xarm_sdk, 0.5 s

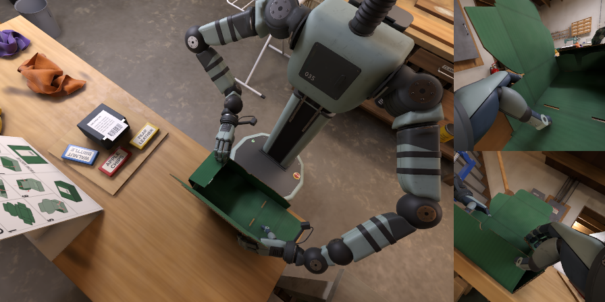R 422 -93 78, 56 49 -66, 70 15 70, 45, tips 12 14 104, 17 72 105, 3 72 105, -10 68 102. L 539 133 28, -16 -72 -67, -79 50 -36, 78, tips 15 6 103, 18 -80 106, 3 -89 105, -11 -90 102. Base. Camera 726 71 805, -40 -22 -89, -65 75 11
right.set_servo_cartesian([421.5, -92.8, 77.5, 133.3, -15.1, 117.3])
right.set_gripper_position(478)
right.move_thumb(12.5, 14.1, 104.1)
right.move_index(17.4, 71.7, 105.3)
right.move_middle(3.3, 72.3, 105.4)
right.move_ring(-10.1, 68.4, 101.9)
left.set_servo_cartesian([538.5, 132.9, 28.1, -152.1, -40.6, -141.5])
left.set_gripper_position(818)
left.move_thumb(14.7, 5.6, 102.7)
left.move_index(17.5, -79.8, 106.2)
left.move_middle(3.1, -89.3, 105.0)
left.move_ring(-10.9, -89.9, 102.4)
base.move(0.0, 0.0, 0.0)

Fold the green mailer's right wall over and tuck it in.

right.set_servo_cartesian([422.3, -92.9, 77.2, 133.3, -15.1, 117.3])
right.set_gripper_position(239)
right.move_thumb(12.4, 20.6, 103.8)
right.move_index(18.1, 65.5, 104.8)
right.move_middle(3.3, 67.1, 104.4)
right.move_ring(-10.0, 63.0, 101.9)
left.set_servo_cartesian([534.7, 127.1, 22.2, -151.9, -40.1, -150.7])
left.set_gripper_position(810)
left.move_thumb(5.7, 5.2, 102.0)
left.move_index(18.1, -78.9, 106.4)
left.move_middle(3.1, -89.4, 105.0)
left.move_ring(-10.8, -89.7, 102.5)
base.move(-0.2, 0.2, 0.0)
